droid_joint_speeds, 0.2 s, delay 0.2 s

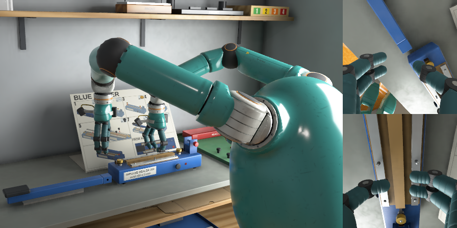R joints 117 31 -107 78 116 -66 80, 507 -6 85, 0 0 -100, 95 -31 0, 26, tips 0 -22 130, 12 21 130, -12 21 131. L joints 121 58 -113 85 -61 70 -14, 534 216 149, 0 -1 -100, 58 -81 1, 39, tips 0 29 145, 12 -28 147, -12 -28 147. Torso joints 471. Base. Camera -426 1056 578, 61 -75 -24, -77 -64 2

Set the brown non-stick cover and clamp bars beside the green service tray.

[-0.07, -0.04, -0.02, -0.02, -0.05, 0.06, 0.02, 0.79, 0.000, 0.000, 0.000, 0.000, 0.000, 0.000, 0.000, 0.000, 0.000, 0.00, 0.00, 0.00, 0.00, 0.00, 0.00, 0.00, 0.69, 0.000, 0.000, 0.000, 0.000, 0.000, 0.000, 0.000, 0.000, 0.000, 0.000, 0.000, 0.000, 0.00]
